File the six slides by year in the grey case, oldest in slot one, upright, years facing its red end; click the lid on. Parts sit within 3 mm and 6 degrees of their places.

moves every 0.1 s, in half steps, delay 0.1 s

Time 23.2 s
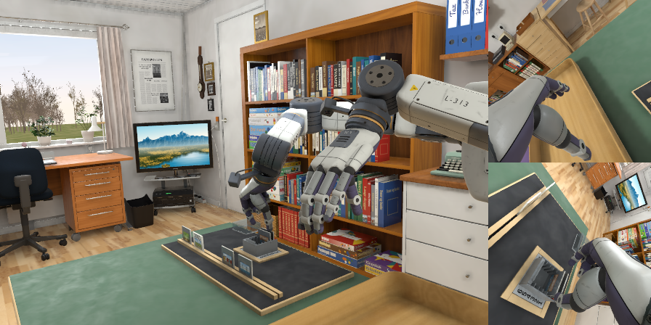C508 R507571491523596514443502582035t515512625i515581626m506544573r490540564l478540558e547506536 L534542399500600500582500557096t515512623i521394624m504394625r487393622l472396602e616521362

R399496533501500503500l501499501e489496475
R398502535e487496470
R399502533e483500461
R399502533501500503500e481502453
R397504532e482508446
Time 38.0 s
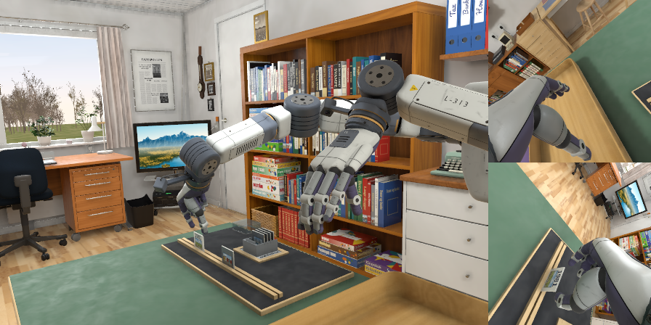C508 R468573492521597515443500582034t515513624i515580625m506544574r490541566l478539560e540505510 L534542399500600500582500557096t515512623i521394624m504394625r487393622l472396602e616521362

R500510500
R500520500500502500500
R500526500
R499526497
R498518499
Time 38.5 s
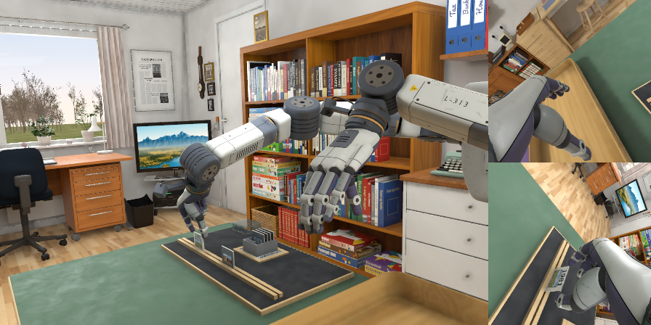C508 R468578492522596515444500583034t515513624i515580625m506544574r490541566l478539560e539508509 L534542399500600500582500557096t515512623i521394624m504394625r487393622l472396602e616521363

R500508500
hold
hold
hold
Rt500505500i500495500
hold
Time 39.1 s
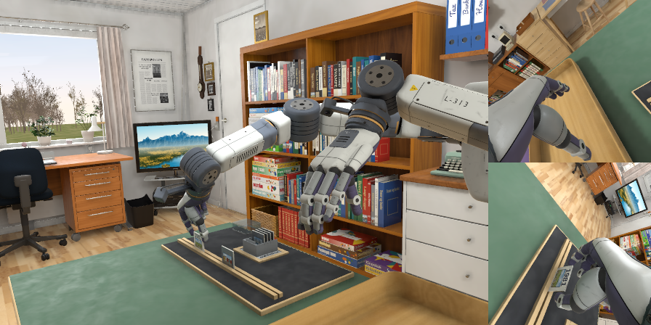C508 R468579492521597515444500583034t515513624i515580625m506544574r490541566l478539560e539508509 L534542399500600500582500557096t515512623i521394624m504394625r487393622l472396602e616521362

Rt500505500i500495500
Rt500502500i500498500
Rt500504500i501496500m500500498r500500498l501500498
Ri501495500m500500497r500500497
R500490500m500500497l501500497
R500468500t500505499i500495499m500500497r500500497
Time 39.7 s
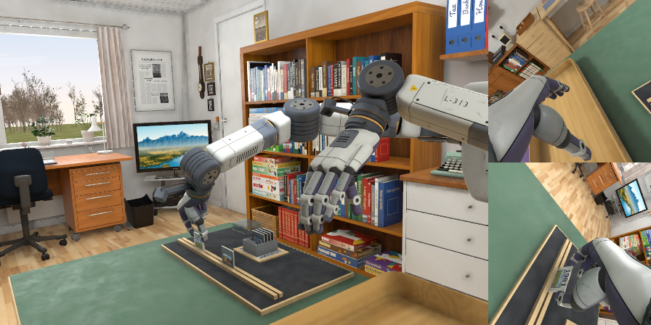C508 R468578492522596515444500583030t515515624i515577626m506544571r491541563l479539558e539508509 L534542399500600500582500557096t515512623i521394624m504394625r487393622l472396602e616521362

R503444499500492500500
R514426496500470500500m500500498r499501498l500501498e515446552
R525428493500446500500
R532448495500430500500
R535474494500424500500
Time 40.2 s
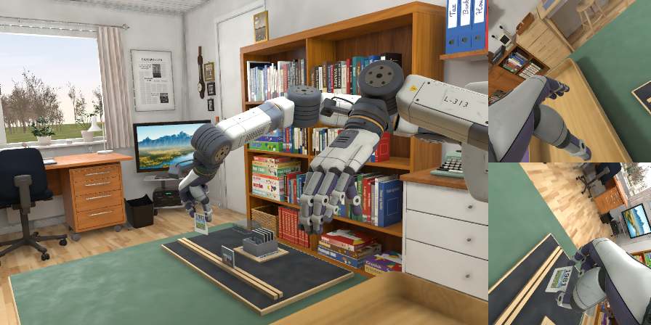C508 R471564492517597520425499566030t515516624i515577625m506544569r490541561l479540555e542500518 L534542398500600500582500557096t515512623i521394624m504394625r487393622l472396602e616521362

R536492493498420499500
R534498492498418499500e541520599
R536498493500418500500
R537498495500420500500
R538500494500420500500
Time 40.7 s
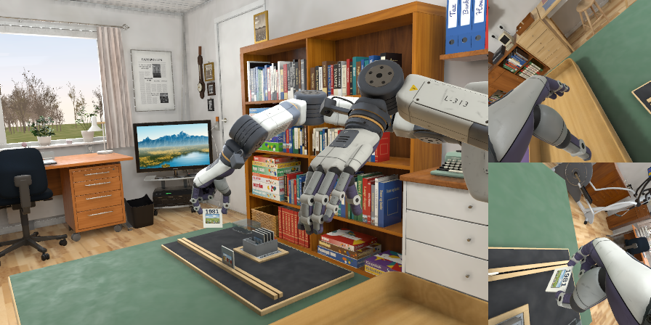C508 R480562490498596527400499496030t515516624i515577625m506544569r490541561l479540555e554502546 L534542399500600500582500557096t515512623i521394624m504394625r487393622l472396602e616521362

R535500494500420500500
R536500497500420500500
R535500499498420499500
R535500499498420499500
R534500496498418499500
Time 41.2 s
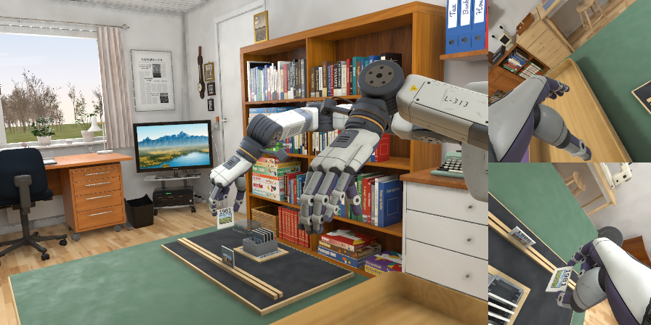C508 R488562489483596521421499439030t515516624i515577625m506544569r490541561l479540555e563508559 L534542399500600500582500557096t515512623i521394624m504394625r487393622l472396602e616521362

R534500496500418500500
R533500498500418500500
R532500500500418500500
R533500498500420500500
R533500498501418498500
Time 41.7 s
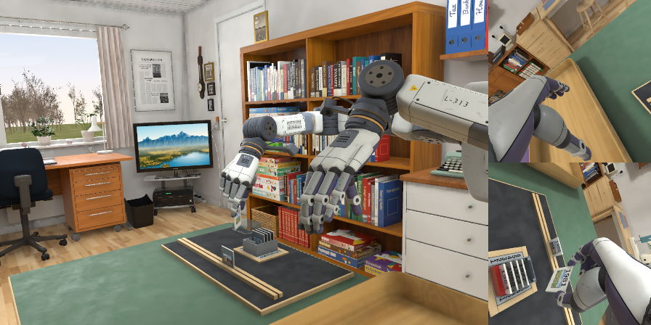C508 R496561488473596505478499402030t515516624i515577625m506544569r490541561l479540555e570512565 L534542399500600500582500557096t515512623i521394624m504394625r487393622l472396602e616521362

R531500497501418498500
R531502497498418499500
R529506498500424500500e473484474
R523512499500436500500e475484475
R515514497500454500500e480486478
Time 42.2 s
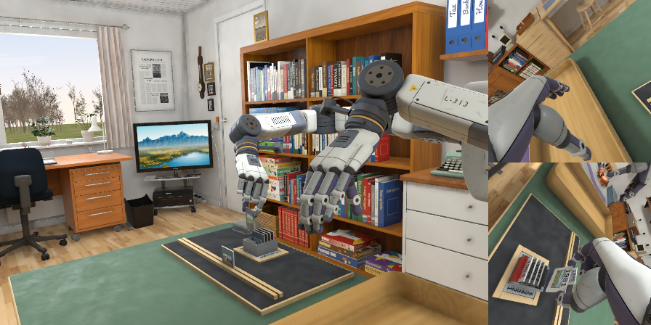C508 R504562486476596486548499412030t515516624i515577625m506544569r490541561l479540555e565509561 L534542399500600500582500557096t515512623i521394624m504394625r487393622l472396602e616520362

hold
hold
hold
R502500501
R500502500
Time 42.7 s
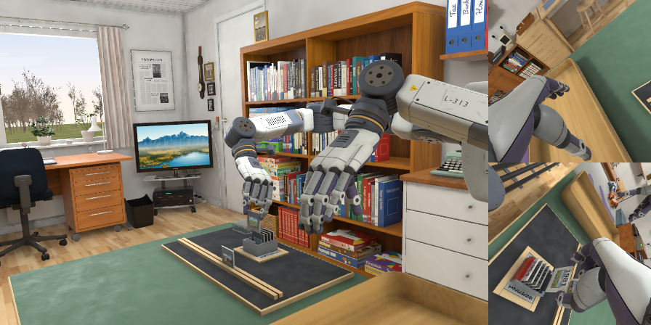C508 R505564486478596484556499417030t515516624i515577625m506544569r490541561l479540555e564509559 L534542399500600500582500557096t515512623i521394624m504394625r487393622l472396602e616521362

R502514501
R502528501
R503538502501498498500
R502538501
R500536500500500500500
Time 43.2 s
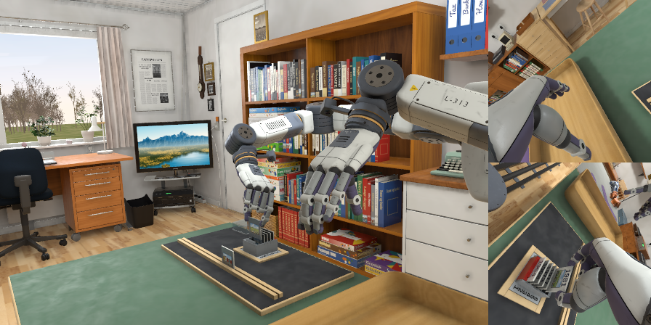C508 R506569486479596484557499418030t515516624i515577625m506544569r490541561l479540555e564509559 L534542399500600500582500557096t515512623i521394624m504394625r487393622l472396602e616521362

R500534500
R500532500
R502530501
R500520500
hold
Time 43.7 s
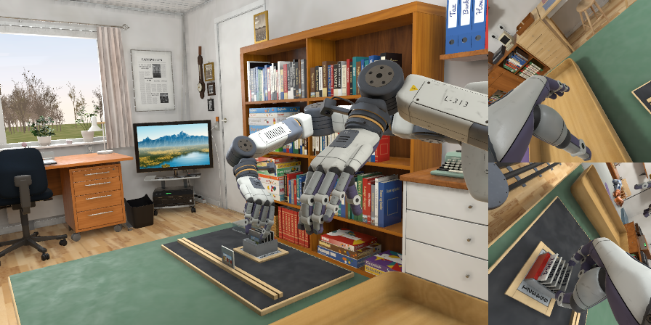C508 R506577486479596484556499417030t515516624i515577625m506544569r490541561l479540555e563510558 L534542399500600500582500557096t515512623i521394624m504394625r487393622l472396602e616521362

hold
hold
Rt500503500i500497500
Rt500501500i500499500
Rt500498500i500502500
Rt500497500i500503500
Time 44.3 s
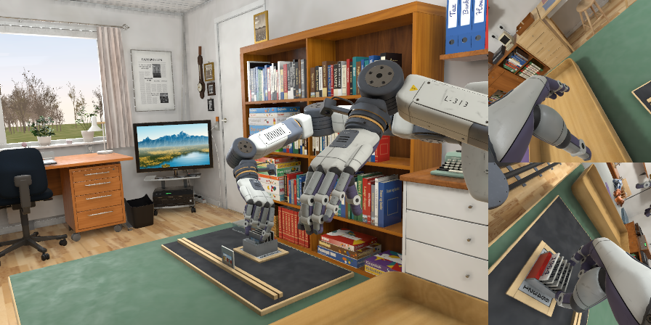C508 R506578486478596484556499417031t515515624i515578625m506544569r490541561l479540555e562510558 L534542399500600500582500557096t515512623i521394624m504394625r487393622l472396602e616521362

hold
Rt500499500m500500501r500500501
R500492500m500500503r500500502l500500502
R498470499m500500504
R488456484m500500504r500500502
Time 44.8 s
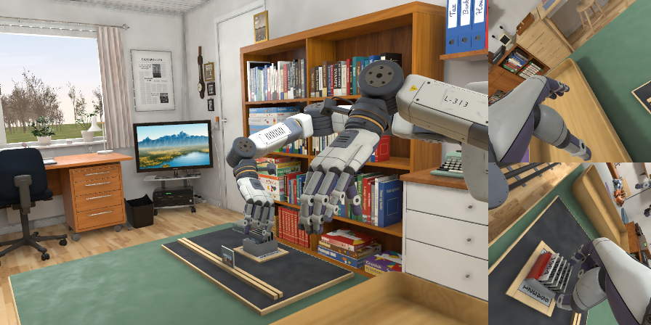C508 R506577486478596484556499417034t515513624i515580625m506544570r490541562l479540556e562510558 L534542399500600500582500557096t515512623i521394624m504394625r487393622l472396602e616521362

R463466452502500501500r500500502l500500502e464478457
R441484421r500500502e437476421
R429498405503500499500m500500501r500500502e428484400
R436508414l501499501
R453514437r500499501
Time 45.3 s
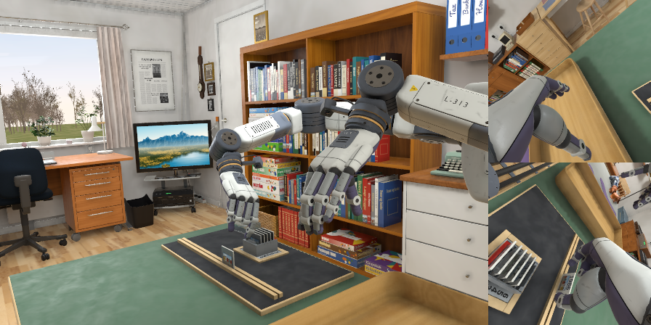C508 R493571469479597486557500418034t515513624i515580625m506543574r490541565l478540559e550507541 L534542398500600500582500557096t515512623i521394624m504394625r487393622l472396602e616521363

R471514461r500499501
R486510483
hold
hold
hold
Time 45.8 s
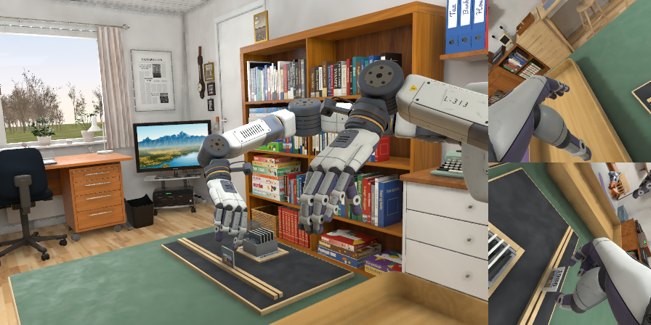C508 R489573464479597485556500417034t515513624i515580625m506543574r490540566l479539559e546508534 L534542399500600500582500557096t515512623i521394624m504394625r487393622l472396602e616521363

hold
hold
hold
R500510500
R502520501
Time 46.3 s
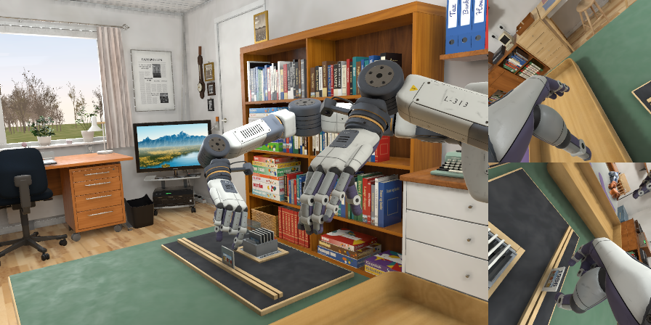C508 R489573464478597485556500417034t515513624i515580625m506543574r490540566l479539559e547508534 L534542399500600500582500557096t515512623i521394624m504394625r487393622l472396602e616521363

R502528501
R500524500
R500516500
R500506500
hold
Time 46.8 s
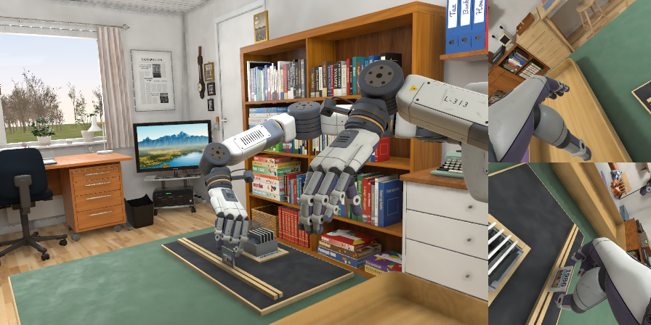C508 R489579464479597485556500417034t515513624i515580625m506543574r490540566l479539559e546510534 L534542399500600500582500557096t515512623i521394624m504394625r487393622l472396602e616521362

hold
Rt500505500i500495500
R498500499
Rt500505500i500495500
Rt500502500i500497500
Rt500504500i501495500m500500498r500500498l500500498
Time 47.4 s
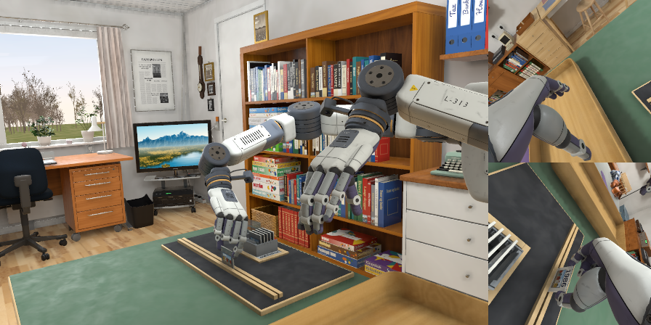C508 R489579464479597485556500417030t515515624i515577626m506543574r490540566l479539559e546510534 L534542399500600500582500557096t515512623i521394624m504394625r487393622l472396602e616521362

Rm500500497r500500497
Rt501505499i501495499m500500497l500500497
Rm500500497r500500497
R500490500
R500470500t500505500m500500498r500501498l500501499
R504444505e508474514
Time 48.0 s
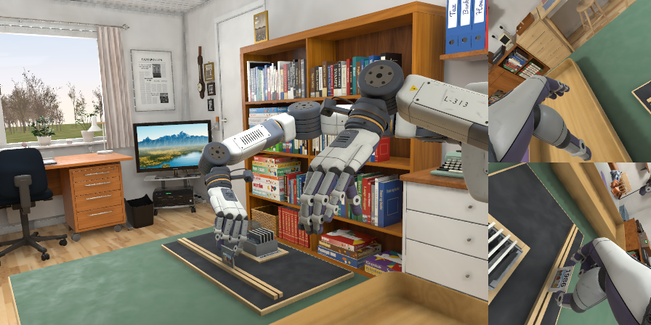C508 R489577464479597485556500417030t515515624i515577625m506544570r490540562l478539556e546510534 L534542399500600500582500557096t515512623i521394624m504394625r487393622l472396602e616521362

R511424513e512468523
R524424532e524472543
R539446556
R550472574
R555490581
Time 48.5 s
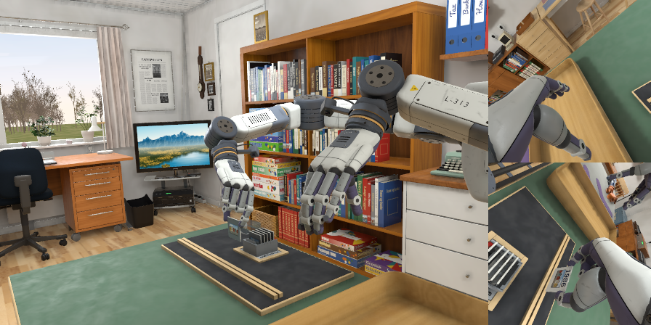C508 R494562472478597485556500417030t515515624i515577625m506544569r490541561l478540555e551504542 L534542398500600500582500557096t515512623i521394624m504394625r487393622l472396602e616521362

R548500570
R534512549
R520514525
hold
R502504501
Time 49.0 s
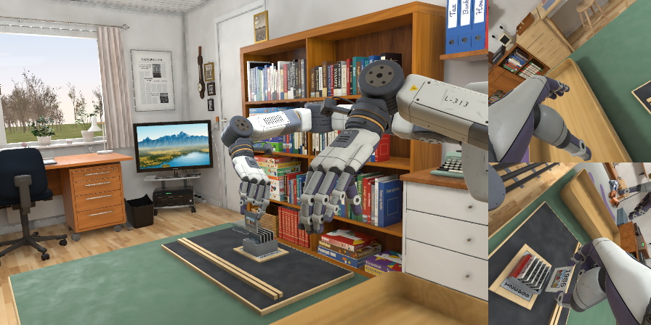C508 R504563485478596485556500417030t515515624i515577625m506544569r490541561l478540555e562509557 L534542399500600500582500557096t515512623i521394624m504394625r487393622l472396602e616521362

hold
hold
R498516499499500502500
R500530500500500504500
R500538500
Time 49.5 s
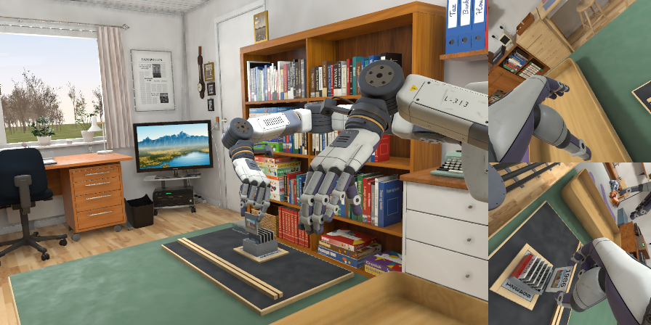C508 R503565485478596485556500417030t515515624i515577625m506544569r490541561l478540555e562509557 L534542399500600500582500557096t515512623i521394624m504394625r487393622l472396602e616521363

R500536500
R500536500
R500536500
R500532500
R500528500
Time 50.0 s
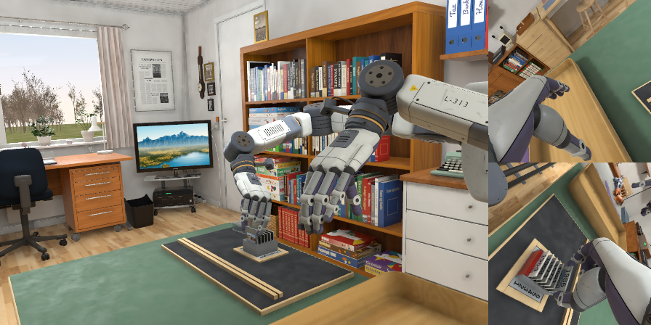C508 R503574485477596485556501417030t515515624i515577625m506544569r490541561l478540555e562510557 L534542399500600500582500557096t515512623i521394624m504394625r487393622l472396602e616521362

R500518500
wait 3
Rt500503500i500498500
Rt500501500i500499500
Rt500498500i500502500
Rt500496500i500504500
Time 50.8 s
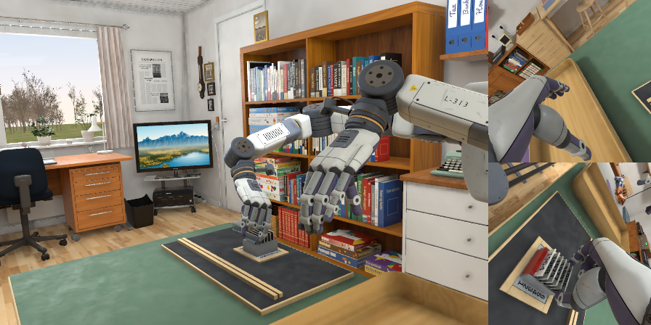C508 R503578485477596485556501417030t515515624i515578625m506544569r490541561l478540555e561511556 L534542399500600500582500557096t515512623i521394624m504394625r487393622l472396602e616521362

Rt500490500i500510500m500500501r500500501l500500501
Ri500509500m500500503r500500502l500499502
Rt500494500m500500504r500499503l501499503
Rt500499500m500500504r500499503
R500488500r500500502
